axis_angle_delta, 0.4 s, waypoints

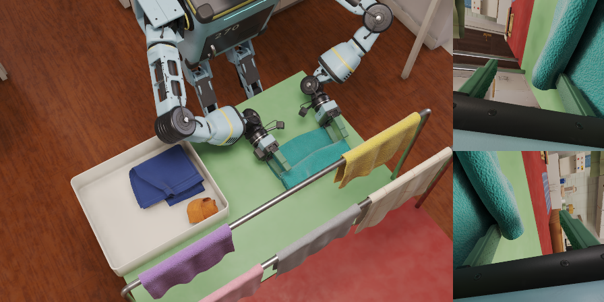R 553 -109 844, 96 9 -25, 25 2 97, 86. L 549 124 841, 96 -9 -25, -25 1 -97, 86. Base. Camera 1150 -612 2372, -44 22 -87, 51 86 -4

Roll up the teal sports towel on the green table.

right position: -0.1 -4.4 0.3; rotation: 0.13 0.99 -0.03 1.2
left position: -0.1 4.5 0.4; rotation: 0.18 0.98 0.00 1.0
base: 0.0 0.0 0.0
